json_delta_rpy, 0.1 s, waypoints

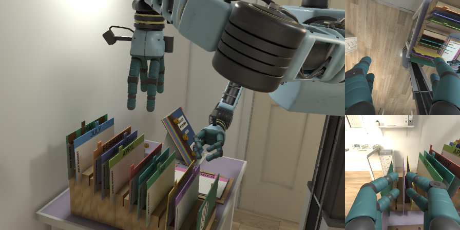R 278 -92 197, 25 95 -20, 97 -26 0, 13, tips 18 -15 131, 19 14 131, -19 15 131, -19 -14 131. L 415 218 461, 0 0 -100, 0 -100 0, 112, tips 19 66 131, 19 -66 131, -19 -66 131, -19 66 131. Base. Camera 301 895 663, 8 -94 -33, -99 -11 6

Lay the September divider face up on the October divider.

{"right": {"position": {"x": 3.9, "y": 10.5, "z": -25.0}, "rotation": {"roll": -0.4, "pitch": 0.0, "yaw": 0.1}, "thumb": {"thumb_x": 0.0, "thumb_y": -0.2, "thumb_z": 0.1}, "index": {"index_x": 0.0, "index_y": -0.1, "index_z": 0.1}, "middle": {"middle_x": 0.0, "middle_y": -0.5, "middle_z": -0.1}, "ring": {"ring_x": 0.0, "ring_y": 0.1, "ring_z": 0.1}}, "left": {"position": {"x": 0.5, "y": 0.2, "z": 0.0}}, "base": {"forward": 0.5, "left": -0.7, "turn_left": 0.0}}
